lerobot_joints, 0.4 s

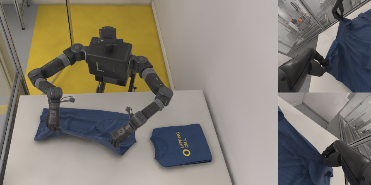R joints 94 36 -62 91 59 -84 38, 634 -161 943, 4 0 -100, 99 17 4, 0, tips 15 42 125, 21 55 126, 2 51 125, -13 47 121, -28 49 109. L joints 105 40 -75 66 106 -69 -29, 656 200 968, 6 -8 -99, -57 81 -10, 0, tips 14 -36 125, 21 -49 125, 6 -49 126, -12 -47 122, -27 -49 109. Torso joints 170. Base. Camera 1531 393 2465, -65 -7 -76, -19 98 8
{"right_j1.pos": 93.6, "right_j2.pos": 36.0, "right_j3.pos": -62.1, "right_j4.pos": 90.7, "right_j5.pos": 58.6, "right_j6.pos": -83.5, "right_j7.pos": 38.3, "right_grip.pos": 0, "right_thumb_x.pos": 14.7, "right_thumb_y.pos": 41.6, "right_thumb_z.pos": 124.7, "right_index_x.pos": 20.8, "right_index_y.pos": 54.7, "right_index_z.pos": 126.4, "right_middle_x.pos": 1.9, "right_middle_y.pos": 50.6, "right_middle_z.pos": 125.3, "right_ring_x.pos": -12.6, "right_ring_y.pos": 46.5, "right_ring_z.pos": 121.2, "right_little_x.pos": -28.0, "right_little_y.pos": 48.7, "right_little_z.pos": 109.0, "left_j1.pos": 104.9, "left_j2.pos": 39.9, "left_j3.pos": -75.4, "left_j4.pos": 66.2, "left_j5.pos": 106.3, "left_j6.pos": -69.2, "left_j7.pos": -29.4, "left_grip.pos": 0, "left_thumb_x.pos": 14.2, "left_thumb_y.pos": -36.0, "left_thumb_z.pos": 124.9, "left_index_x.pos": 20.7, "left_index_y.pos": -49.5, "left_index_z.pos": 125.4, "left_middle_x.pos": 6.2, "left_middle_y.pos": -48.8, "left_middle_z.pos": 126.0, "left_ring_x.pos": -12.5, "left_ring_y.pos": -47.2, "left_ring_z.pos": 121.7, "left_little_x.pos": -27.4, "left_little_y.pos": -49.0, "left_little_z.pos": 108.7, "t1.pos": 169.9, "forward.pos": 0.0, "left.pos": 0.0, "turn_left.pos": 0.0}

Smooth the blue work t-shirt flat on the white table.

{"right_j1.pos": 89.9, "right_j2.pos": 35.9, "right_j3.pos": -63.1, "right_j4.pos": 90.7, "right_j5.pos": 55.8, "right_j6.pos": -80.1, "right_j7.pos": 39.0, "right_grip.pos": 0, "right_thumb_x.pos": 19.2, "right_thumb_y.pos": 76.7, "right_thumb_z.pos": 106.3, "right_index_x.pos": 19.4, "right_index_y.pos": 32.5, "right_index_z.pos": 116.0, "right_middle_x.pos": 4.5, "right_middle_y.pos": 41.0, "right_middle_z.pos": 119.9, "right_ring_x.pos": -12.5, "right_ring_y.pos": 46.4, "right_ring_z.pos": 121.2, "right_little_x.pos": -27.9, "right_little_y.pos": 49.1, "right_little_z.pos": 109.2, "left_j1.pos": 104.1, "left_j2.pos": 40.0, "left_j3.pos": -75.0, "left_j4.pos": 67.6, "left_j5.pos": 107.0, "left_j6.pos": -69.6, "left_j7.pos": -31.0, "left_grip.pos": 0, "left_thumb_x.pos": 19.5, "left_thumb_y.pos": -72.6, "left_thumb_z.pos": 107.0, "left_index_x.pos": 18.9, "left_index_y.pos": -28.7, "left_index_z.pos": 115.5, "left_middle_x.pos": 4.4, "left_middle_y.pos": -38.9, "left_middle_z.pos": 119.9, "left_ring_x.pos": -12.3, "left_ring_y.pos": -47.7, "left_ring_z.pos": 121.6, "left_little_x.pos": -27.4, "left_little_y.pos": -48.9, "left_little_z.pos": 108.7, "t1.pos": 169.9, "forward.pos": 0.1, "left.pos": 0.0, "turn_left.pos": 0.0}
